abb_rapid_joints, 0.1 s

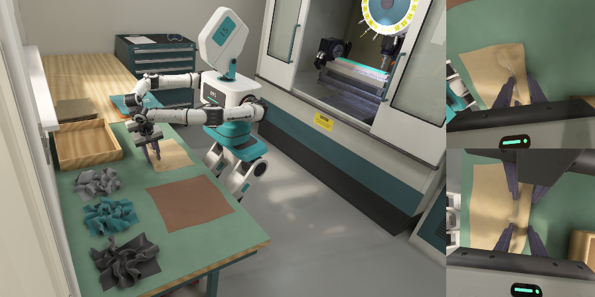R joints 92 18 -90 70 -72 85 -27, 507 -23 22, -16 25 -95, 97 -15 -21, 39. L joints 101 12 -108 60 120 -87 -54, 520 64 22, -22 -11 -97, 97 -15 -20, 39. Torso joints 229. Base. Camera 1026 1214 837, -54 -67 -51, -81 59 8
T_ROB_R: MoveAbsJ [91.8,17.6,-90.0,70.4,-72.1,85.0,-27.5], vmax, fine, tool0;
T_ROB_R: g_MoveTo 39.0;
T_ROB_L: MoveAbsJ [101.0,12.5,-107.5,60.2,120.5,-87.2,-54.5], vmax, fine, tool0;
T_ROB_L: g_MoveTo 39.0;
Set_torso [228.8];
Set_base [0.0,0.0,0.0];

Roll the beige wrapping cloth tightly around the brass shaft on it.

T_ROB_R: MoveAbsJ [91.6,17.1,-90.0,69.0,-71.8,85.5,-28.3], vmax, fine, tool0;
T_ROB_R: g_MoveTo 34.0;
T_ROB_L: MoveAbsJ [100.7,12.1,-107.5,59.4,120.4,-87.4,-54.9], vmax, fine, tool0;
T_ROB_L: g_MoveTo 34.0;
Set_base [-0.1,0.0,0.0];
